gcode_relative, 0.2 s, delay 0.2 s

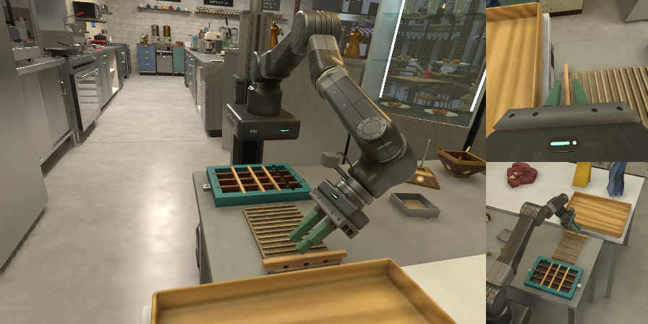R 789 -151 50, 0 -69 -73, -100 0 0, 23. Base. Camera 1187 -381 396, -89 24 -39, 24 97 6

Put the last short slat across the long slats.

G91 G1 X0.1 Y0.6 Z-3.0
